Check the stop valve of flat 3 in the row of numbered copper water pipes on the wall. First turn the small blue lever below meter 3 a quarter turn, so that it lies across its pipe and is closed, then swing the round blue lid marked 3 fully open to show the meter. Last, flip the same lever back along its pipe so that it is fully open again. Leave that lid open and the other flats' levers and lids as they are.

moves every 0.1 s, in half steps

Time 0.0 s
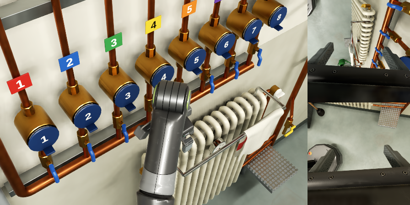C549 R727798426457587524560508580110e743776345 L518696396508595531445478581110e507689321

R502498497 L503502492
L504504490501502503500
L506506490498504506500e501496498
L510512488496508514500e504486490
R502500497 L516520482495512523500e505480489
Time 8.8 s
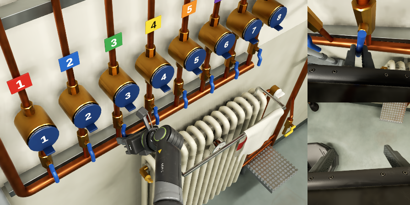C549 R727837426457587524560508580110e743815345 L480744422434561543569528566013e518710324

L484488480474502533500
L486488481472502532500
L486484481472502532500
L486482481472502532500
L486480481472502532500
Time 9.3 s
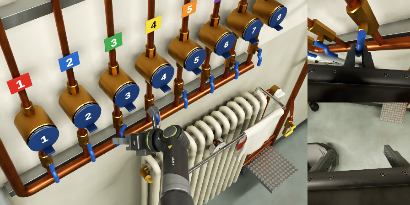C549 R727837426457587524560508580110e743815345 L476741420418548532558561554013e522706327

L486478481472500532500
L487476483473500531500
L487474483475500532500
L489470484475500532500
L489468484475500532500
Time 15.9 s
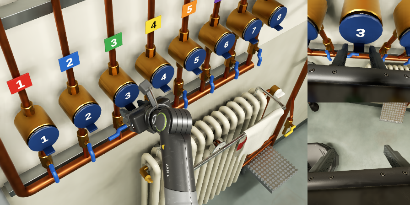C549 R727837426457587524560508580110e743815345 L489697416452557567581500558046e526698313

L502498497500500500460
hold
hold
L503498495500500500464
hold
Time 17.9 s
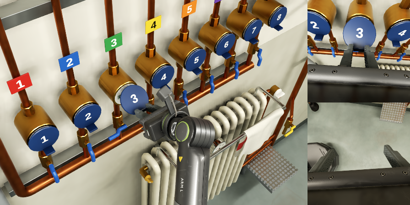C549 R727837426457587524560508580110e743815345 L498684404448548570581500559024e525698304

L506430490519502512500
L499430497517502514500
L493432507521502516500
L488436516521502516500
L483448520519502515500
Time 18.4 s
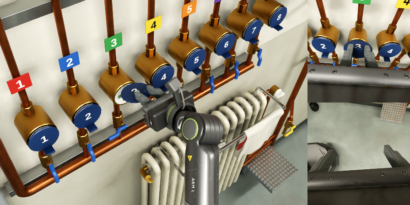C549 R727837426457587524560508580110e743815345 L497667405444531577581500559024e532692303

L484462518516502512522
L488478511512500508500
L495490504
hold
hold
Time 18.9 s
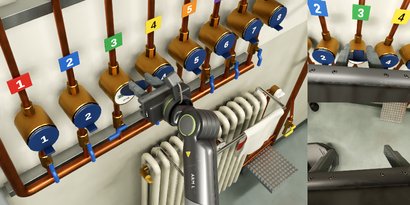C549 R727837426457587524560508580110e743815345 L495662408443523579581499559043e533691305

hold
hold
hold
hold
hold
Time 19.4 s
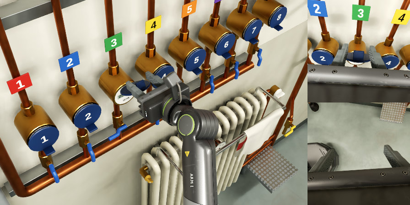C549 R727837426457587524560508580110e743815345 L495662408443522579581499559046e532691305

L503500495
hold
L503500495
hold
hold
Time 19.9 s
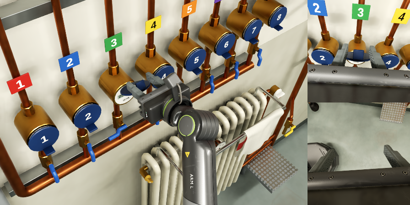C549 R727837426457587524560508580110e743815345 L495662408443522579581499559046e532692304

L511498483496500502500
L521504471492500505500
L528520463484496511500
L528538463473494516500
L523554475468494517500
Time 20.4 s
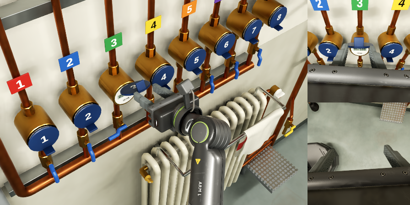C549 R727837426457587524560508580110e743815345 L500667402439527575579513560046e530693300

L516564486467494519500
L506568494467494519500
L502566497468494520497
L498566499468494520500
L494564501470494521495
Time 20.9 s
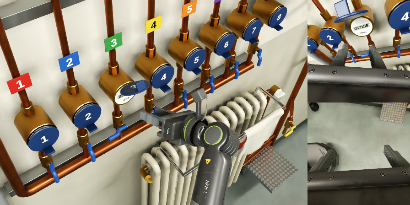C549 R727837426457587524560508580110e743815345 L502685401429536561570546555046e526697302

L492566505470496521500
L490566508469496523497
L486562510471494524500
L485562509472492525500
L482560510474492526500
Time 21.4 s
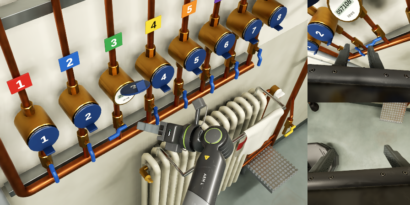C549 R727837426457587524560508580110e743815345 L498704404418533546553574541039e522702310

L481558511474494526496
L475558513476494527500
L473556513477492528500
L468552513477490528500
L465548513477490528500
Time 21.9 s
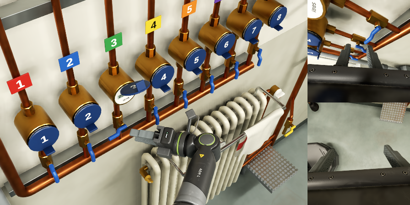C549 R727837426457587524560508580110e743815345 L490720409408519533528593524035e521704320

L460542515477490528500
L455534514478490527500
L452526512479490525500
L451516509482490524500
L458508506489492517500
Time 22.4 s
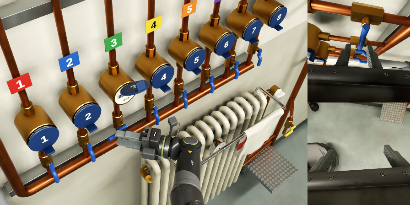C549 R727837426457587524560508580110e743815345 L477730414402500521501600505035e526703333

L472500503496498507500
L488496497499500502500
L497496493
hold
L502498497500500500465
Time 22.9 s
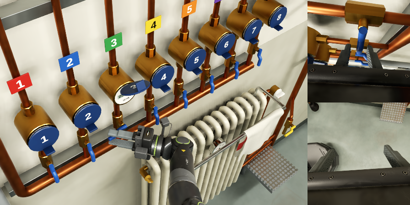C549 R727837426457587524560508580110e743815345 L473730415402497520498600503035e527704335

hold
hold
hold
hold
hold
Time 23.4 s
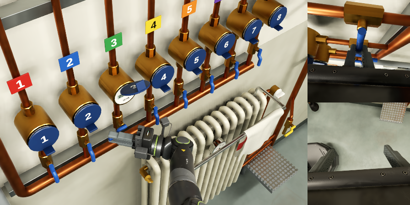C549 R727837426457587524560508580110e743815345 L472731416402498520498600503012e527704336

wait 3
L502494494
L502492494
hold
hold
L502496494506500494500
L502500494511500486500
L503508495521500475500
L505512496527500469500
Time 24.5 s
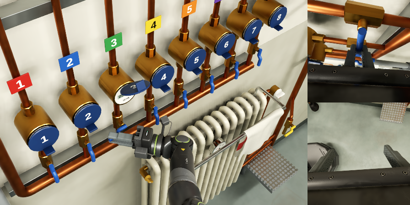C549 R727837426457587524560508580110e743815345 L473732416402504520506599509012e527704335

L507514497530498467500
L507516497531498466500
L508516498530498467500
L510514499529498466500
L512514500529498466500
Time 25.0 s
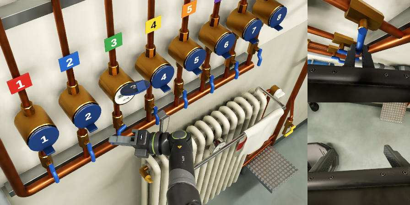C549 R727837426457587524560508580110e743815345 L474737416406526523533589532012e526704332

L513514501528498468500
L516514505528496468500
L517512506526496467500
L519512507526498467500
L521510508526498467500
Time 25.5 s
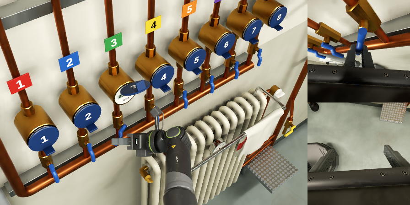C549 R727837426457587524560508580110e743815345 L476741418416546530555566552012e524704329

R503500499 L521510508526498467500
L522508510527498469500
L527506513527498469500
L527504513525498468500
L531502515525500468500
